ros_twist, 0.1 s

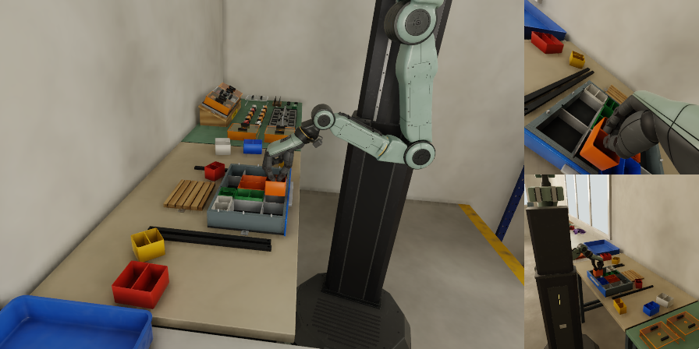R 204 -328 137, 1 -5 -100, 26 -97 5, 0, tips 20 48 148, 30 66 149, 8 65 149, -13 52 67. Base. Camera 1214 -26 653, -85 -30 -43, -35 94 4

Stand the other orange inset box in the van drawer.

twist: {linear: {x: 0.016, y: -0.004, z: -0.026}, angular: {x: -0.05, y: 0.22, z: 0.00}}
gripper: {position: 0.000}
thumb: {thumb_x: 0.000, thumb_y: 0.000, thumb_z: 0.000}
index: {index_x: 0.000, index_y: 0.000, index_z: 0.000}
middle: {middle_x: 0.000, middle_y: 0.000, middle_z: 0.000}
ring: {ring_x: 0.000, ring_y: 0.000, ring_z: 0.000}
cmd_vel: {linear: {x: 0.000, y: 0.000}, angular: {z: 0.00}}
